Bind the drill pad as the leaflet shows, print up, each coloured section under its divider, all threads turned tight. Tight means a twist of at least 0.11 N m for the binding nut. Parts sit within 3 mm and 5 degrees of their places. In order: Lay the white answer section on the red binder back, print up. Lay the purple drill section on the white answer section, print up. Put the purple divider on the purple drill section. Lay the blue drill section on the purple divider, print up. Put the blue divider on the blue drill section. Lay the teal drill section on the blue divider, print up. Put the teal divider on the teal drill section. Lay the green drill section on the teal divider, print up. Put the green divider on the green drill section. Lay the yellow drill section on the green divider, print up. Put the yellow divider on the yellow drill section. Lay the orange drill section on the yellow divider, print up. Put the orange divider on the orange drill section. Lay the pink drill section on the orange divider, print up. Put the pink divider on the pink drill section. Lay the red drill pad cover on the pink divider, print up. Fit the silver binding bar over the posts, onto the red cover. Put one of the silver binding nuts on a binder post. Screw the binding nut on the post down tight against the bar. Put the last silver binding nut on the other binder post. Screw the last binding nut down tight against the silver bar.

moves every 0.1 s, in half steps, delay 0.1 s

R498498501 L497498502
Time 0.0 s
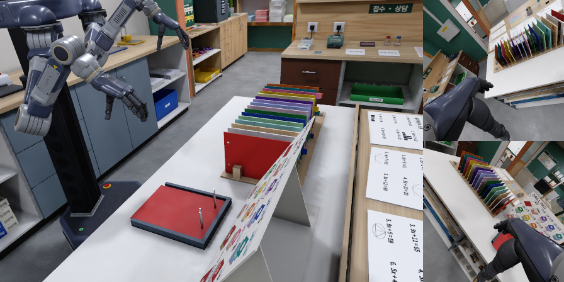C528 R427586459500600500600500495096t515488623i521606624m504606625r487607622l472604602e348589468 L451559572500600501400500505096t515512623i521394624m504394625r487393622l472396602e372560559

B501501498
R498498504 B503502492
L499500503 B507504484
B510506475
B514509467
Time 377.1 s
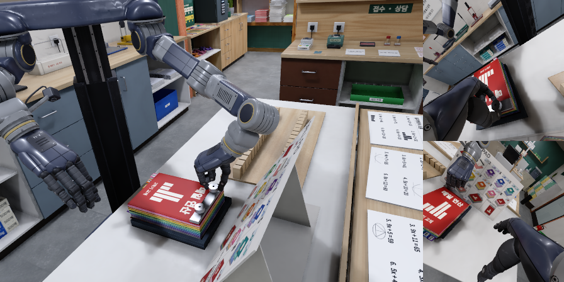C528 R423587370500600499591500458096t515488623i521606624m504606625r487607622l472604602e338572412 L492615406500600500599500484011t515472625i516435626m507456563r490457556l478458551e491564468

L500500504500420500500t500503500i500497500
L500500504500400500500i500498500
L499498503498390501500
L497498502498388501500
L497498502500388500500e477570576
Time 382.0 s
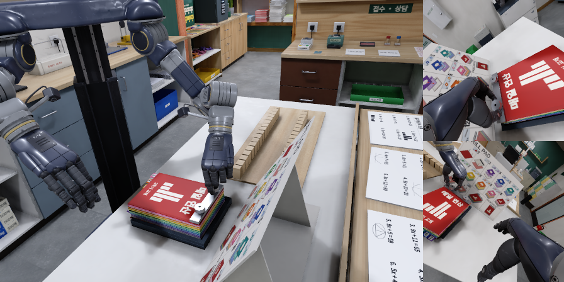C528 R423587370500600499591500458096t515488623i521606624m504606625r487607622l472604602e338572412 L493616406501600500537499593010t515471624i517437626m506455563r490458556l478458551e492591498

L500498504501604502500
L500498504501604502500
L499498505501604502500
L498498504501600502500
L498496504500574500500
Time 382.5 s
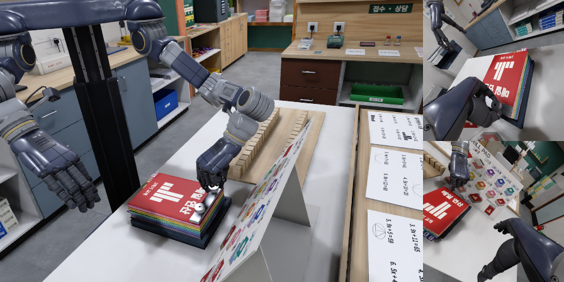C528 R423587370500600499591500458096t515488623i521606624m504606625r487607622l472604602e338572412 L493616406500600499598500521010t515470624i516436626m506455563r490457556l478458551e495572477

L499496503500536500500
L500496504
hold
hold
L499496503502498499500t502490498i501512497
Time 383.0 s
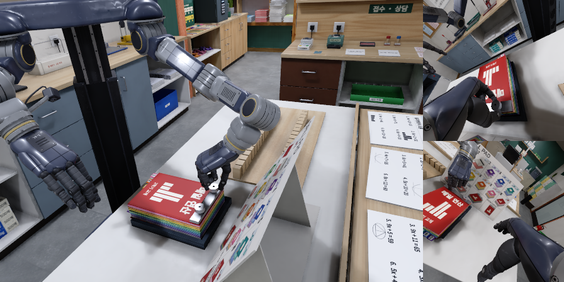C528 R423587370500600499591500458096t515488623i521606624m504606625r487607622l472604602e338572412 L493616407499600499600501497010t515471624i516436626m506455563r490457556l478458551e493568473

L499496503502492499500t501500500i500501500
L499498503500472500500t500501500i500499500e512516528
L499500503500448500500t500503500i500498500
L500500504500422500500t500503500i500497500
L499500503500402500500t500504500i500496499m500501503r500501502l500500502
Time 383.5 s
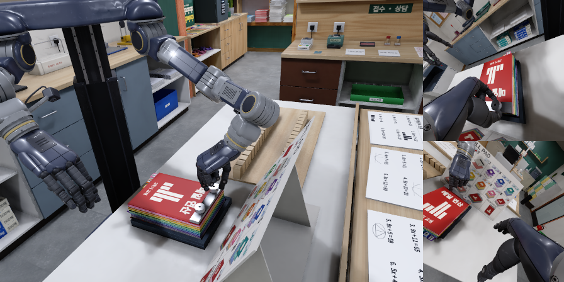C528 R423587370500600499591500459096t515488623i521606624m504606625r487607622l472604602e338572412 L493616407500600500597500524014t515473624i516433626m506455563r490457556l478458551e496576483

L498498501500394500500t500502500i499497499m500501506r501503503l500502504
L498498501500392500500m500500506r500501505l500501503e481566574
L497498502498392501500i499500500m500500506r500501503l501502504
L497498502498394501500m500500506l501500503
L496496500500394500500m500501504r500499504
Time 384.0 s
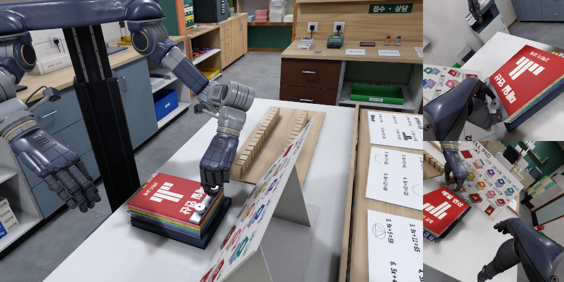C528 R423587370500600499591500458096t515488623i521606624m504606625r487607622l472604602e338572412 L493616407500600500532500595018t515476624i515430626m506456571r490459561l478460556e490594502

L497498499500392500500i500501500m500500502r500499504l500500502
L498498501500392500500m500500501
L498500501502392499500r500500501
L498500501502392499500r500501501l501500501e479494445
L498500501502392499500
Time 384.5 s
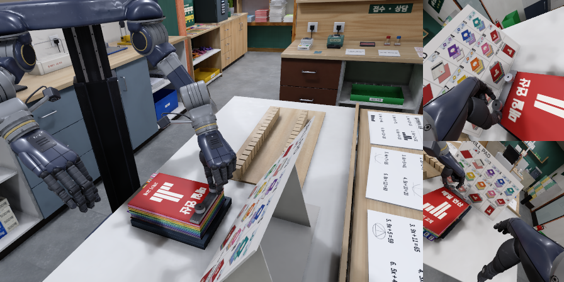C528 R423587370500600499591500458096t515488623i521606624m504606625r487607622l472604602e339572412 L493616407499600500437500578017t515476624i515430626m507457574r490458565l478461559e481599496

L498498501502392499500r500501501
L497498502502396499500
L497500502502412499500e481466425
L498500504503428501500
L499498503503438501500e469476444
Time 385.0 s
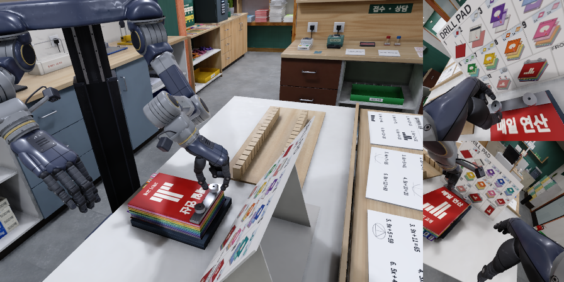C528 R423587370500600499591500458096t515488623i521606624m504606625r487607622l472604602e338572412 L493616407500600499400500498017t515476624i515430626m507457574r490460566l479460559e475593478

L497498502503460501500
Le481496483
L499498503
hold
hold
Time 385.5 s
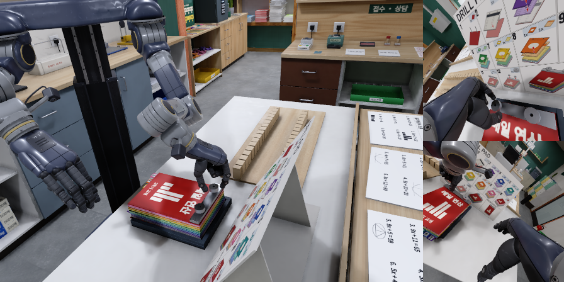C528 R423587370500600499591500458096t515488623i521606624m504606625r487607622l472604602e338572412 L493616407500600500403500475017t515476624i515430626m507457574r490460566l479460559e471591473

hold
Lt501495500i500506500
hold
Lt500495500i500506500
Lt500499500i500502500
Lt501492498i501508498m500500499r500500499
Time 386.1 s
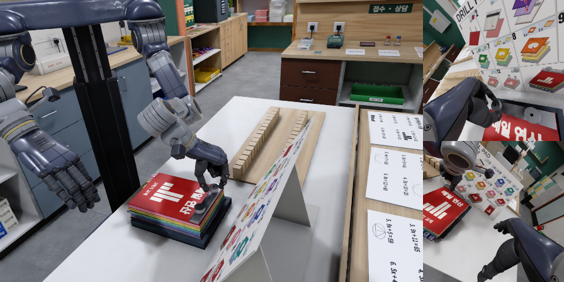C528 R423587370500600499591500458096t515488623i521606624m504606625r487607622l472604602e338572412 L493616407500600500403500475012t515473625i515435626m507457574r490460566l479460559e471591473

Lt501485496i502515495m500500497r500500497l500500497
Lt502479493i503520492
Lm500500497r500500497
L499498503499508498500t502479493i503520493m500500497r500500497l501499498
L499498503499530498500m500500497l501499498
L501498502500556500500m500500497r500500497l501499498
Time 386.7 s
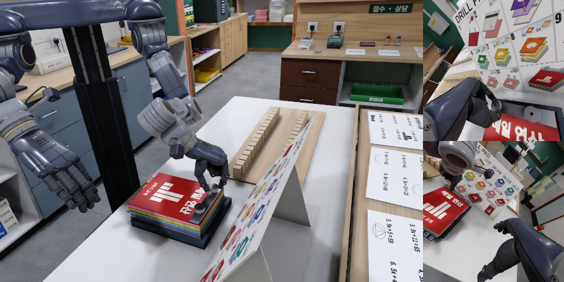C528 R423587370500600499591500458096t515488623i521606624m504606625r487607622l472604602e338572412 L493616407500600500401500485010t515471624i515437625m507456569r490460561l479460555e471593476

L501498502500582500500m500500497l500500498
L502498503500598500500m500500497r500499497l500500498e526532575
L500500504500604500500
L499500503500604500500m500500497r500499498l500499498
L499500503500604500500
